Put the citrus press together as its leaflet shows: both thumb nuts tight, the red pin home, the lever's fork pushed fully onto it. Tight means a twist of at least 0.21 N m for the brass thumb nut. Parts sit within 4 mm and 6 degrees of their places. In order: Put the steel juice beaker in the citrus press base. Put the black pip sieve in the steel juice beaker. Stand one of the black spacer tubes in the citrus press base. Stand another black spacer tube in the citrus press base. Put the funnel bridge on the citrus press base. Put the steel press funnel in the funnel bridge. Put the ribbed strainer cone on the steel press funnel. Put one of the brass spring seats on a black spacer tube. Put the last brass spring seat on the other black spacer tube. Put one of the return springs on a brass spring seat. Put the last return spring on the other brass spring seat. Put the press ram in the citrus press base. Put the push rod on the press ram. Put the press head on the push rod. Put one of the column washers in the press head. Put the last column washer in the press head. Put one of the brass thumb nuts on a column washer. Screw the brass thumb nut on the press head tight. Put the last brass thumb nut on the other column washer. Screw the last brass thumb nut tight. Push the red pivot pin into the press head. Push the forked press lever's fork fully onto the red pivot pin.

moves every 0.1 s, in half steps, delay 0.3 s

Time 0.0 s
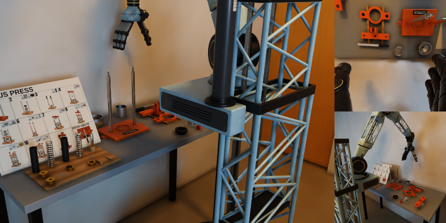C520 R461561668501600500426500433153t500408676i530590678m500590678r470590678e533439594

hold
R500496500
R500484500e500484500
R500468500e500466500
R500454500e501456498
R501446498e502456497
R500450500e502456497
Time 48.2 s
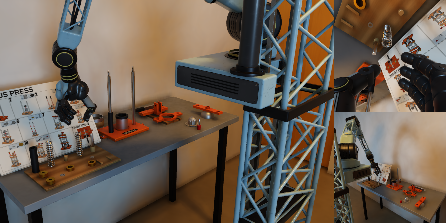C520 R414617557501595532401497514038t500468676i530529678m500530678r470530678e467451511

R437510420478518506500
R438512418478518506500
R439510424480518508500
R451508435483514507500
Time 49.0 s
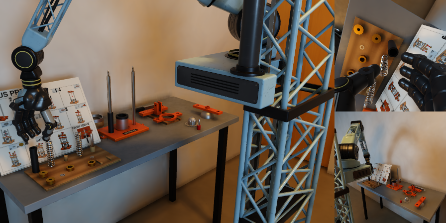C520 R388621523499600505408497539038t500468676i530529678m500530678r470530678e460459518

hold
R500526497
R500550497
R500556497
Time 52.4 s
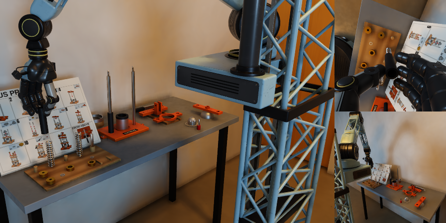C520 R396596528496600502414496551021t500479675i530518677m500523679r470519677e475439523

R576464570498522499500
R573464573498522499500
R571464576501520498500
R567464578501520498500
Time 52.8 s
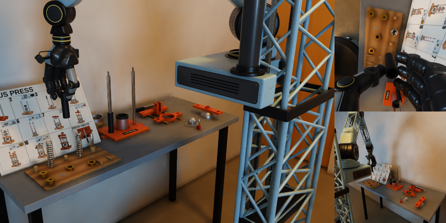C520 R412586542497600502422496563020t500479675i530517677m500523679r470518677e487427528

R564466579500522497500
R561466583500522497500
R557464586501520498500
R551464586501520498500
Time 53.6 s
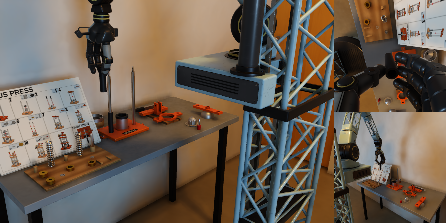C520 R440571576498600503446496584020t500479675i530517677m500523679r470518677e509413539

R537468596501520498500
R536466597501520498500
R538466597500520500500
R537466596500520500500
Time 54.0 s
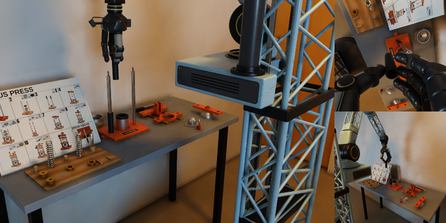C520 R450564596498600503459496591020t500479675i530517677m500523679r470518677e516411545

R535468592501518498500
R530472578501514498500
R522480558500512500500
R514490532
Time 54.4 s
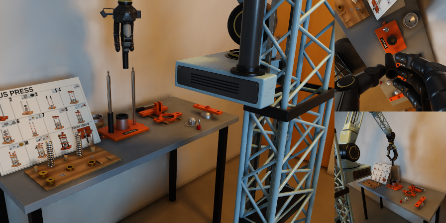C520 R458557616499600503473497596020t500479676i530517677m500523679r470517677e519411551

hold
R500500500
hold
R500502500
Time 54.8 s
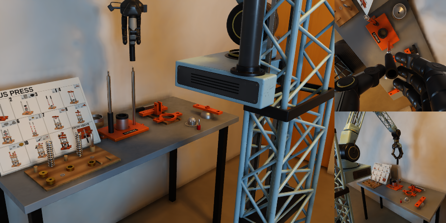C520 R463552629499600503482497598020t500479676i530517677m500523679r470517677e520411555

R500516500
R502532501
R500536503e478512506
R500532503
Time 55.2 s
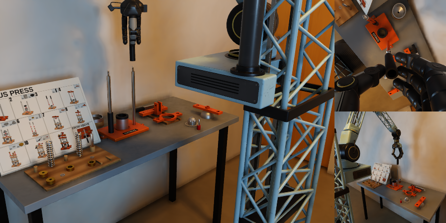C520 R463552629499600503482497598020t500479676i530517677m500523679r470517677e520411555

R502536497
R502546497
R502558497
R502568497501502498500
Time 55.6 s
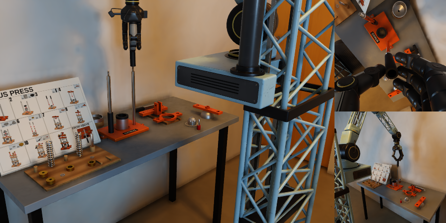C520 R463559630500600503482497598020t500479676i530517677m500523679r470517677e516414557

R500576497503502492500
R497578498505500484500
R495568496504500474500
R495556496506500467500
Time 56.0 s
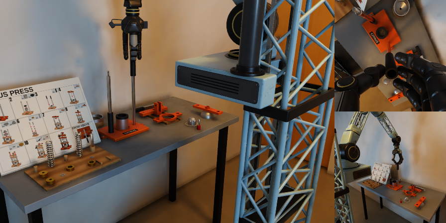C520 R464571629500600503482497598020t500479676i530517677m500523679r470517677e510418561

R494546498509500464500
R494542498508500461500
R494542498508498461500
R496544499507498463500
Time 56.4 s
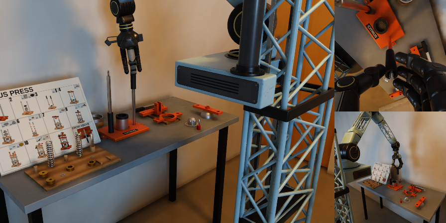C520 R463586629517598506482497598020t500479676i530517677m500522678r470517677e492430561

R496550499506500467500
R496560499506500472500
R498574499505500484500
R500582500
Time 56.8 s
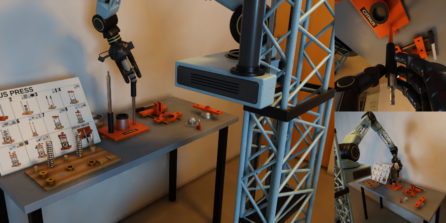C520 R463595628543590511481497598020t500479676i530517677m500523678r470517677e473447554

R502586501
R500586500
R500574497
R501560498
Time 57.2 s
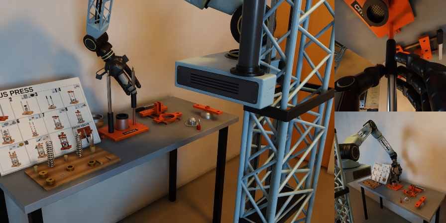C520 R462610628555583513481497598020t500479676i530517677m500522678r470517677e462464554

R502542501
R500526500
R500512500
hold
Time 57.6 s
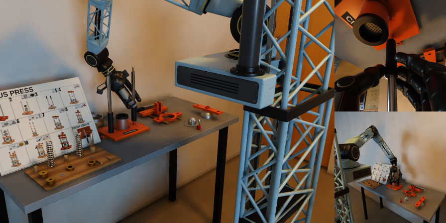C520 R462626628555582513481497598020t500479676i530517677m500523679r470517677e457476557

hold
hold
Rt500502500m500496499
Rt500501500m500499500
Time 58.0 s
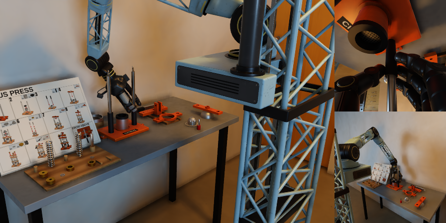C520 R462630629554583513480497598020t500479676i530517677m500522679r470517677e456479558

Rt500499500i500501500m500501500r500501500
Rm500501500
Rt500499500i500502500m500501500r500502500
Rt500498500i500502500m500501500r500502500
Rt500495499i500506500m500505499r500506500
Rt500491500i500510501m500507500r500509501
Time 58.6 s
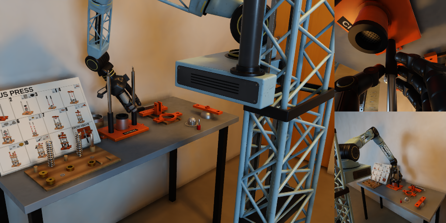C520 R462630629554583513480497598023t500478676i530518677m500524679r470518677e456479558

Rm500505500r500509501
Ri500506501m500502500
hold
Ri500502500
Rr500501500
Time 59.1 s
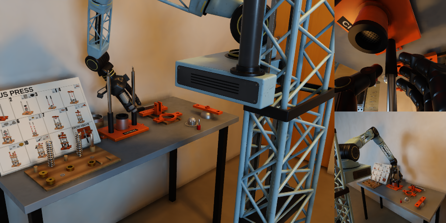C520 R462630629554583513480497598036t500471676i530526678m500530679r470526678e456479558

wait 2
R500470500
R500440500
R500422500
R503418500
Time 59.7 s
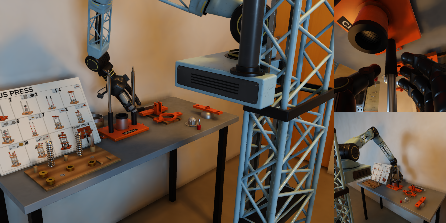C520 R462630629554583513480497598038t500469676i530529678m500530678r470529678e456479558

R502416501
R500414500
R500414500
R500414500
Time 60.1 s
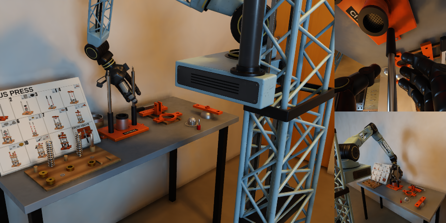C520 R462615628554583514480497598038t500469676i530530678m500530678r470529678e460467555

R500416500
R500416500
R502416501
R503416500
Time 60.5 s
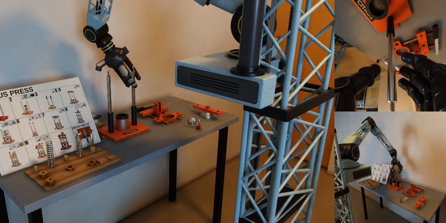C520 R462596628554583514480497598038t500469676i530530678m500530678r470529678e467454551

R500426500
R500442500
R500468500
hold
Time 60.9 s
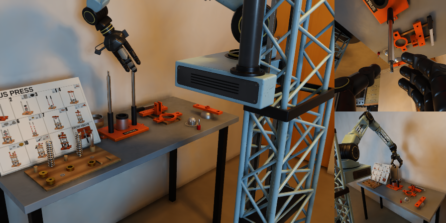C520 R463578629554583514480497598038t500469676i530530678m500530678r470529678e474443548

hold
hold
Rt500499500i500501500r500501500
Rt500491503i500513503m500509502r500513503
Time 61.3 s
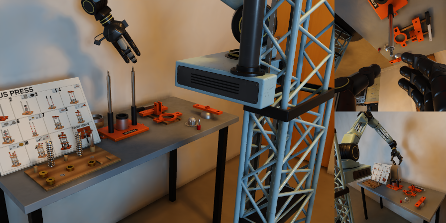C520 R462570628554583514480497598038t500469676i530530678m500530678r470529678e478439546

Rt500471506i500539504m500528505r500545503
Rt500451503i500572493m500545503r500569495
Rt500448497i500577479m500546498r500571483
Rt500464495i500557475m500536494r500547481
